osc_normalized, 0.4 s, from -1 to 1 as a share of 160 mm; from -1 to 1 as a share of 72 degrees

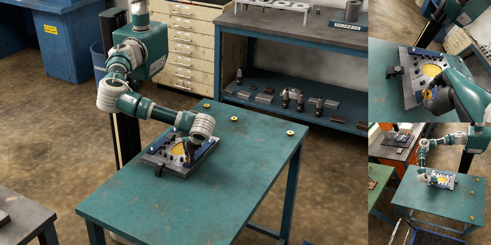R 458 -348 60, 0 -1 -100, -71 71 0, 11, tips 15 29 124, 16 64 125, 7 45 63, -10 42 56, -22 42 51. Base. Camera 1050 -1426 993, -42 74 -53, 88 48 -3

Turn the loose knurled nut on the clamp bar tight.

[-0.004, -0.007, -0.001, 0.000, 0.004, -0.698, 1.00, 0.010, -0.002, -0.005, 0.000, 0.000, 0.000, 0.000, 0.000, 0.000, 0.003, 0.009, -0.004, 0.000, 0.000, 0.000, 0.000, 0.000, 0.000]
